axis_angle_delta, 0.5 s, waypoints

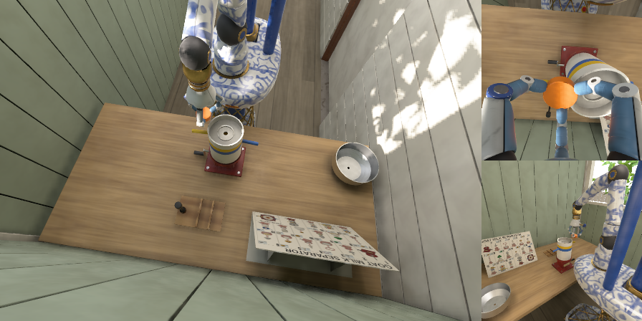R 383 -35 302, 0 -1 -100, 43 90 -1, 45, tips 0 -33 136, 25 14 132, -26 15 133. Base. Camera 800 120 942, -39 -1 -92, -16 98 6

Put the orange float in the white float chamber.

position: 2.6 7.8 -1.0; rotation: 0.97 0.19 0.11 0.5; gripper: 3.0; thumb: 0.0 0.5 -0.2; index: -0.5 -0.4 -0.2; middle: 0.6 -0.3 -0.2
